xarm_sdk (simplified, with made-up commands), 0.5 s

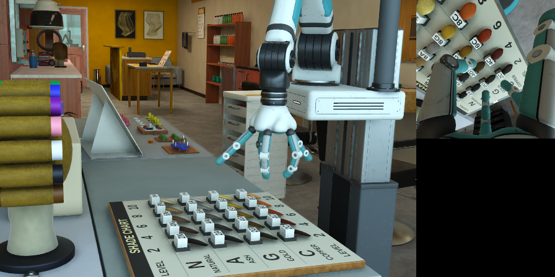R 315 378 154, 0 0 -100, -8 100 0, 66, tips 0 -41 147, 112 -37 130, 24 33 146, -24 33 147, -113 -37 129. Base. Camera 684 1479 433, -19 -96 -18, -98 19 2
arm.set_servo_cartesian([315.0, 378.3, 153.7, 179.9, 0.0, -175.3])
arm.set_gripper_position(355)
arm.move_thumb(0.0, -41.1, 146.5)
arm.move_index(112.4, -36.7, 129.6)
arm.move_middle(24.2, 33.1, 146.5)
arm.move_ring(-24.0, 33.2, 146.5)
arm.move_little(-112.8, -36.7, 129.2)
base.move(0.0, 0.0, 0.0)

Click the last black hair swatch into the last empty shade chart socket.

finish()
